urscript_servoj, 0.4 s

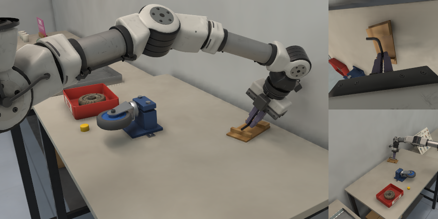R joints -10 100 126 50 81 88 -40, 900 -15 43, -3 49 -87, 6 -87 -49, 5. Torso joints 670. Base. Camera 139 -566 473, 57 72 -39, 77 -63 -4
servoj([-0.1671, 1.7453, 2.2053, 0.8763, 1.4097, 1.5435, -0.7004])
rq_move(242)
set_torso([0.670])
set_base([0.000, 0.000, 0.0000])

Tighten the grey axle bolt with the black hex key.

servoj([-0.1658, 1.7402, 2.2108, 0.8775, 1.4145, 1.5333, -0.7029])
rq_move(255)
set_base([0.000, 0.000, 0.0002])
